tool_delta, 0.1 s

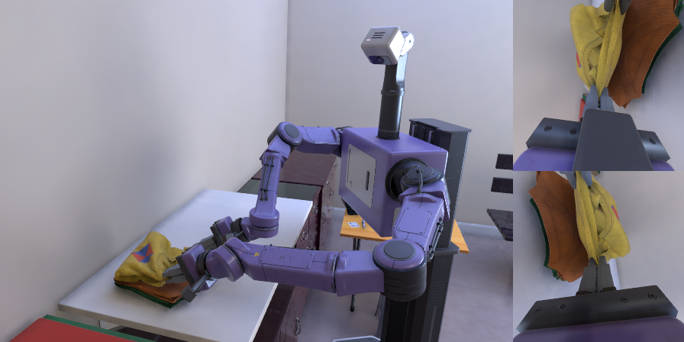R -162 527 941, -88 46 12, -44 -88 17, 6. L -210 528 815, -77 47 43, 44 88 -17, 7. Base. Camera 610, 0 30 95, 100 0 0

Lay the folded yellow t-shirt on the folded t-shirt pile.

R500495500499500500499 L500506500500500500501 B500500500
